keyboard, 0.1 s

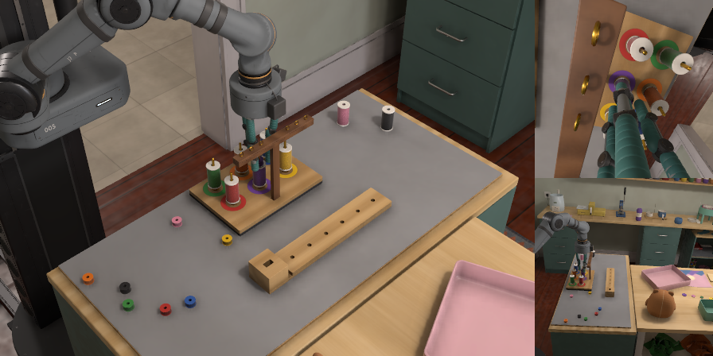R -40 1025 1196, 0 100 0, -98 0 -20, 29. Camera 1136, -1 67 74, 100 2 0

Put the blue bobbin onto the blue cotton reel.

-
